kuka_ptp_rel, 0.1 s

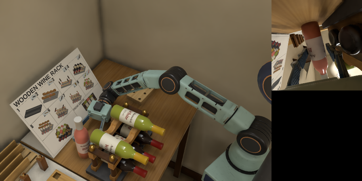R joints -11 74 12 56 68 90 51, 519 428 90, -47 88 -10, -88 -47 0, 69. Torso joints 309. Base. Camera -145 724 1070, 53 -47 -71, -65 -76 0

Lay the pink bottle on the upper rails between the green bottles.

PTP_REL {A1 -0.04, A2 0.08, A3 0.01, A4 -0.18, A5 0.01, A6 0.01, A7 0.10}
GRIP(46.1)
